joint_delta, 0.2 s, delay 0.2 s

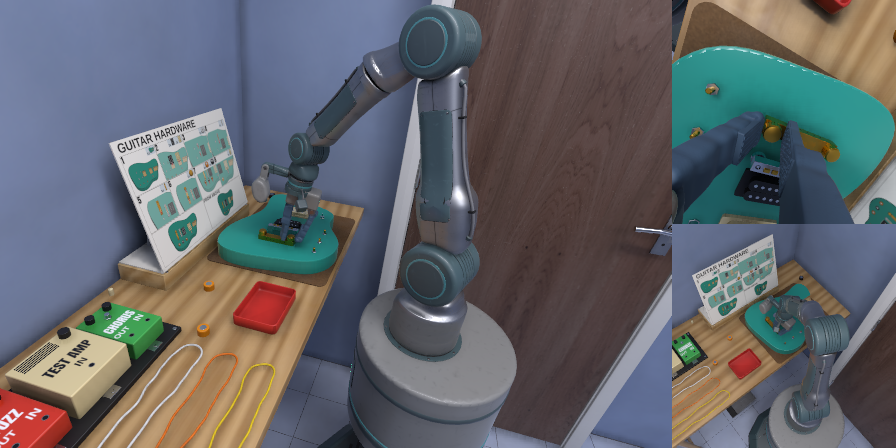R joints 21 8 130 12 34 45, 430 -120 72, 18 5 -98, 95 26 19, 23. Torso joints 98. Base. Camera 58 655 575, 26 -84 -47, -94 -34 9

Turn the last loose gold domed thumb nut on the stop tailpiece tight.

R497492512501495502499
